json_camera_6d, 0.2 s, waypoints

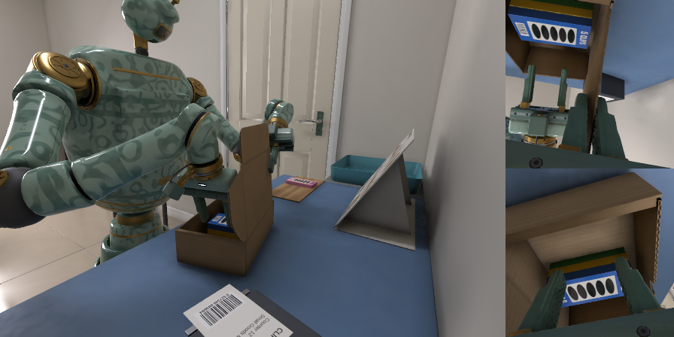R -78 109 546, 9 85 52, -94 -9 32, 52. L 39 -3 639, -20 80 -57, 94 0 -34, 7. Base. Camera 328, 2 -97 -24
{"right": {"position": [-0.078, 0.109, 0.546], "rotation": [-0.318, 0.519, -0.793, -0.943, -0.091, 0.319], "gripper": 0.052}, "left": {"position": [0.039, -0.003, 0.639], "rotation": [0.272, 0.601, 0.751, 0.940, -0.001, -0.340], "gripper": 0.007}, "base": [0.000, 0.000, 0.000]}

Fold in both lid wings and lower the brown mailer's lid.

{"right": {"position": [-0.090, 0.080, 0.505], "rotation": [-0.303, 0.600, -0.740, -0.946, -0.094, 0.310], "gripper": 0.058}, "left": {"position": [0.039, -0.002, 0.639], "rotation": [0.272, 0.600, 0.752, 0.941, -0.004, -0.338], "gripper": 0.006}, "base": [0.000, 0.000, 0.001]}
